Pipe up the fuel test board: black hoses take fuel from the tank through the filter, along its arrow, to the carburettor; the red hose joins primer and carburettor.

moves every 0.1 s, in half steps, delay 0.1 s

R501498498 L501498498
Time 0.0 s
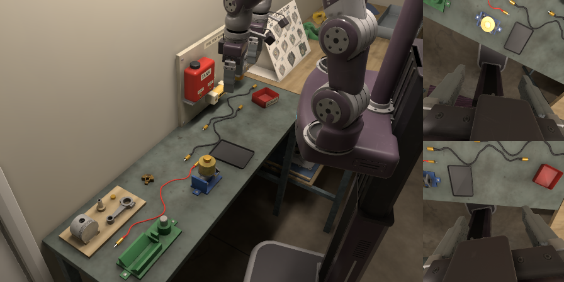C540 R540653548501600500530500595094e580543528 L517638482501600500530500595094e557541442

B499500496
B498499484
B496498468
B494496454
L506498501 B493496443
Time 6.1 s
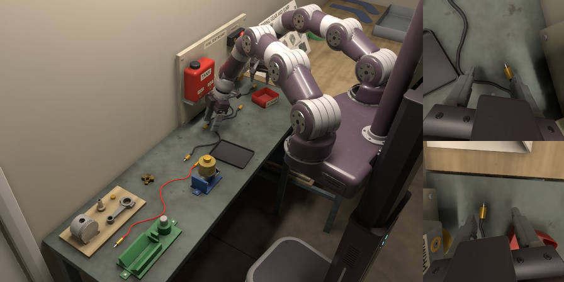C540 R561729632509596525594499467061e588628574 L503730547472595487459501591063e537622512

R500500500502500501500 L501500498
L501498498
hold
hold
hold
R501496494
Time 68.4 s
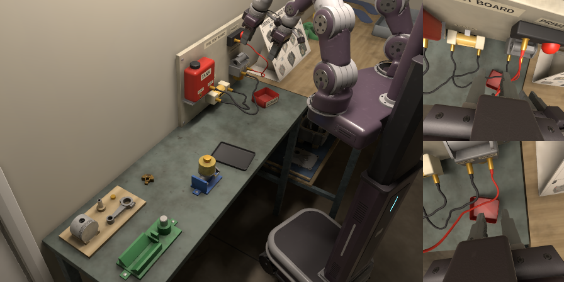C540 R570692621475597506554509584027e626588587 L537663604478595524554491584027e577574535

hold
hold
hold
hold
hold
hold
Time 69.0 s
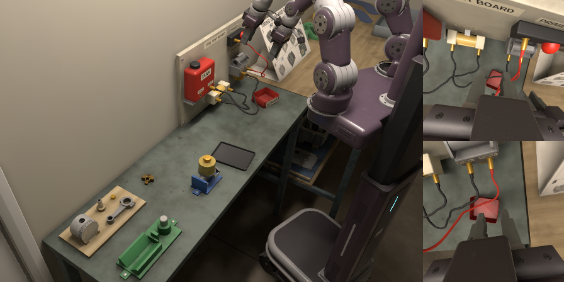C540 R570692621475597506554509584027e626588587 L537663604478595524554491584027e577574535

hold
hold
hold
hold
hold
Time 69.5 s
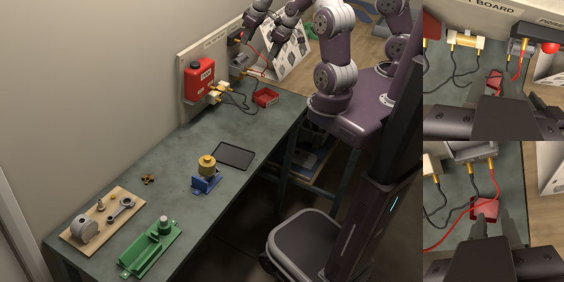C540 R570692621475597506554509584027e626588587 L538663604478595524554491584027e577574535

done
